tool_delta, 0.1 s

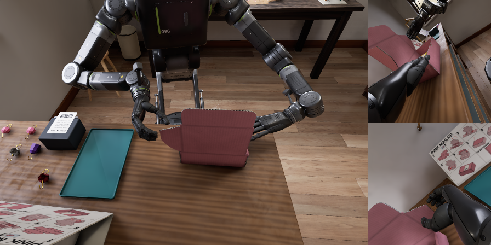R -96 490 430, 78 21 -59, -61 4 -79, 41, tips 15 19 124, 21 74 125, 4 75 125, -12 77 122, -28 78 109. L 255 654 514, -35 93 -9, 92 36 16, 30, tips 56 -104 75, 27 -145 95, 4 -152 103, -18 -145 98, -40 -123 85. Base. Camera 1454, -3 74 67, 100 4 0

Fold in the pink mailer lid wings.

R501479518500500500501t500499500i500501500m500501500r500500500l500501500 L502509512494503499485t500499500i500507507m500501501r500509509l500500500 B500500500
